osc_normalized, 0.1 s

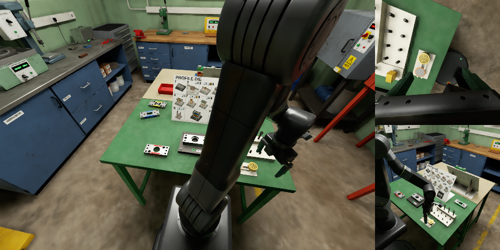R 281 -257 1016, -1 -1 -100, -90 -44 1, 110. Base. Camera -89 14 1538, 70 13 -70, 18 -98 0

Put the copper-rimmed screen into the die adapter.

[0.067, 0.118, -0.080, -0.001, -0.001, -0.186, -1.00, 0.000, 0.000, 0.000]
